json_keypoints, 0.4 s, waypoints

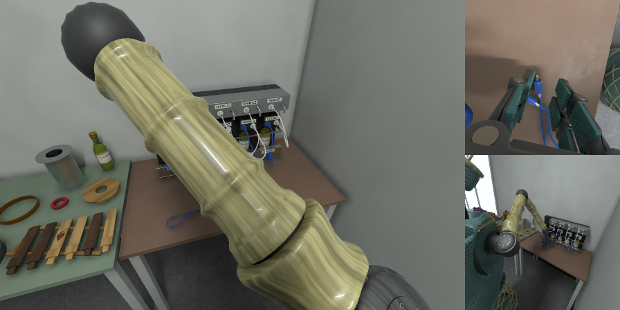R 622 -437 80, -6 -7 -100, -78 63 0, 34. Base. Head -42 37. Camera 115 -59 761, 59 -53 -60, -67 -74 0
{"arm": {"points": [628.7, -428.3, 199.4, 642.9, -453.3, 79.8, 601.0, -419.7, 79.9]}, "base": [0.0, 0.0, 0.000], "head": [-0.734, 0.646]}

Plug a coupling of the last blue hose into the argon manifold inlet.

{"arm": {"points": [629.4, -427.8, 190.8, 643.6, -452.8, 71.2, 601.7, -419.2, 71.3]}, "head": [-0.732, 0.646]}
